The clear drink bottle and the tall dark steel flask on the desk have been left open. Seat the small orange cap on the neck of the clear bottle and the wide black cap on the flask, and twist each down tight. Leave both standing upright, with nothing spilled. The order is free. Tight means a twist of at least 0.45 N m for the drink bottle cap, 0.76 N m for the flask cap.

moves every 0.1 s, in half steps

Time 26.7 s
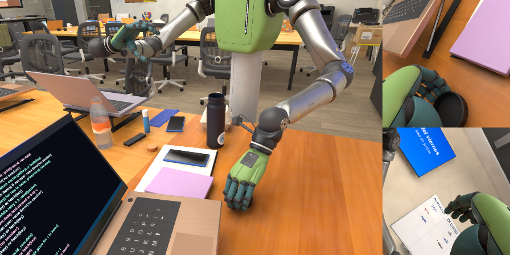C527 R467533468576534444548413512082t515499624i521595625m504595625r487596621l472596606e456549560 L532620380500600500573500568059t515493625i521420626m504417625r488420621l473418609e618557445

L500500500500498500500t500493500i500501500m500502500l500504500
Lt501486499i500504499m500504499
Lt501482498i500507499m500505499
Lt501485499i500509499m500505499
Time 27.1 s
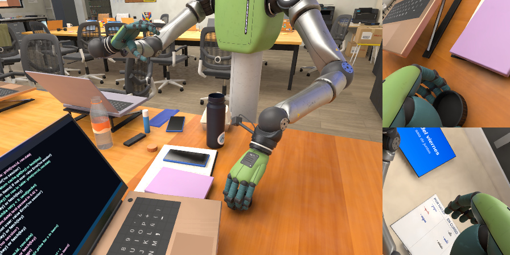C527 R467533468576534444548413512082t515499624i521595625m504595625r487596621l472596606e456549560 L532620380500600500573500569055t515489624i521419625m504418625r488423621l473422609e618557445

Lt501484498i499511499m500507499r500502500l500502500
Lm500508499
L500488500
L500468500i500511499
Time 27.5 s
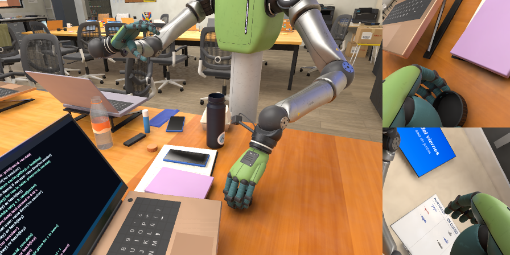C527 R467533468576534444548413512082t515499624i521595625m504595625r487596621l472596606e456549560 L532618380500600500573500569055t515489624i521420625m504419625r488425621l473423609e619557445

L500448498502500506500
L502436498509500515500
L504434498516502523500
L504436500520502530500
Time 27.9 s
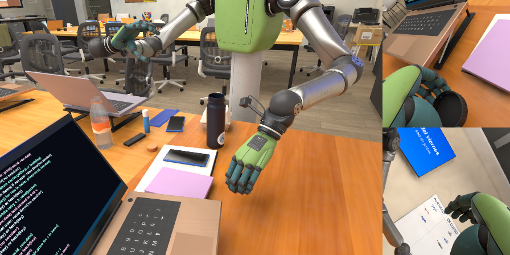C527 R467533468576534444548413512082t515499624i521595625m504595625r487596621l472596606e456549560 L532604380487599508573504568055t515489624i521420625m504419625r488425621l473423609e624553443

L502440506520500530500
L499440512520500530500
L496446522520502530500
L494450530520502532500
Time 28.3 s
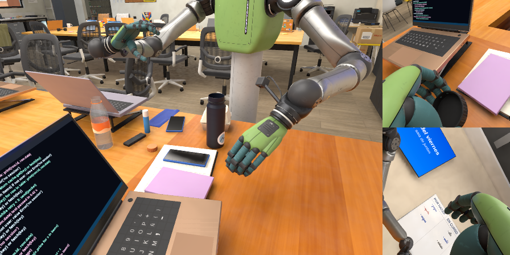C527 R467533468576534444548413512082t515499624i521595625m504595625r487596621l472596606e456549560 L531592384466591523572510569055t515489624i521420625m504419625r488425621l473423609e629550444

L493456536522502530500
L491458539522502530500
L491464541520500530500
L489466545520500530500e520516524
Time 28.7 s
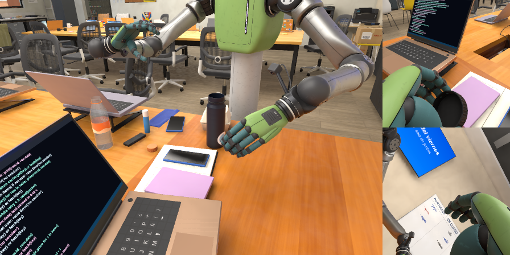C527 R467533468576534444548413512082t515499624i521595625m504595625r487596621l472596606e456549560 L529582393447577536570515570055t515489624i521420625m504419625r488425621l473423609e634553448

L489468547520502532500e516520527
L489470547520502530500
L489470547522500530500t500483498i499510499m501506499
L486470549522502530500
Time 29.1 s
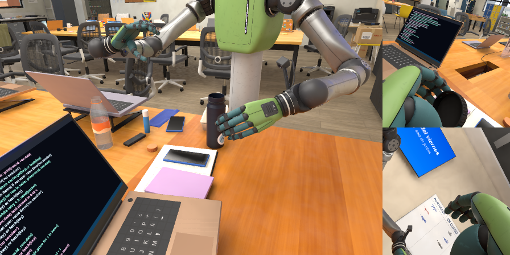C527 R467533468576534444548413512082t515499624i521595625m504595625r487596621l472596606e456549560 L526574404432556547566519573055t515489624i521420625m504419625r488425621l473423609e637558454

R504502496 L487470547520502530500
R513506491 L486470549520502532500
R525512482 L488470549520502532500
R536516477 L486470549520502530500
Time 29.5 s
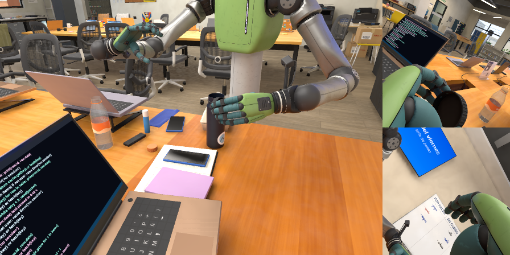C527 R471535465576534444548413512082t515499624i521595625m504595625r487596621l472596606e457550559 L523566415423532555562523575055t515489624i521420625m504419625r488425621l473423609e636566463

R542518473 L484470549522500530500
R540518473 L484470549522500530500
R540518471 L482472549520502532500
R540518471 L481472547520502532500
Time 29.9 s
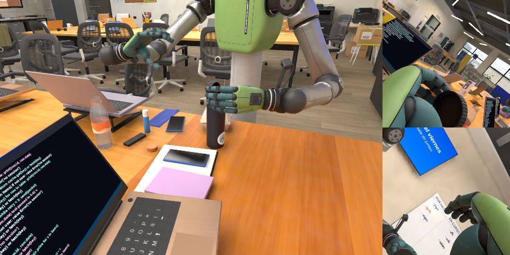C527 R480539459576534444548413512082t515499624i521595625m504595625r487596621l472596606e462553555 L519559426419504558557525578055t515489624i521420625m504419625r488425621l473423609e631575475

R540518473e515506485 L473474546520502530500
R540520473 L467476546520502530500
R538518473 L461480541520502530500
R538516475 L459484537518500527500
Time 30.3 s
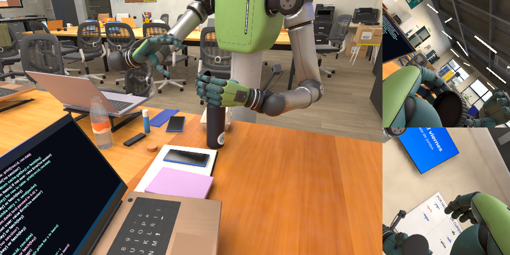C527 R488543453576534444548413512082t515499624i521595625m504595625r487596621l472596606e466555551 L513553434421481558553525581055t515489624i521420625m504419625r488425621l473423609e620583487

R530512480 L464488527515500521500e451520537
R519510487 L472492520511500515500e464512523
R511506493 L483496511507500509500
R504502496
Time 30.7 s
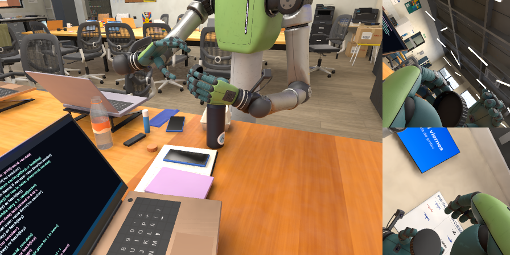C527 R493545450576534444548413512082t515499624i521595625m504595625r487596621l472596606e468556549 L507550439424466555550524583055t515489624i521420625m504419625r488425621l473423609e612587493

hold
hold
hold
R506502496t500504500i500497500m500499500r500497500l500498501
R513508489t500509501i499495501m500498500
